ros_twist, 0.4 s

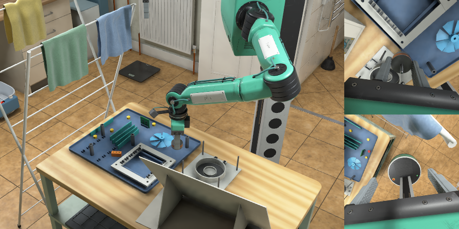R 499 -39 1297, 0 0 -100, 0 -100 0, 110. L 398 500 983, 1 0 -100, -7 -100 0, 43. Base. Camera 503 1781 2018, -5 -82 -58, -100 6 1

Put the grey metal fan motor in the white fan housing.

right_twist: {linear: {x: 0.000, y: 0.000, z: 0.000}, angular: {x: 0.00, y: 0.00, z: 0.00}}
right_gripper: {position: 0.110}
left_twist: {linear: {x: -0.209, y: 0.091, z: 0.006}, angular: {x: 0.00, y: 0.00, z: 0.00}}
left_gripper: {position: 0.034}
cmd_vel: {linear: {x: 0.000, y: 0.000}, angular: {z: 0.000}}
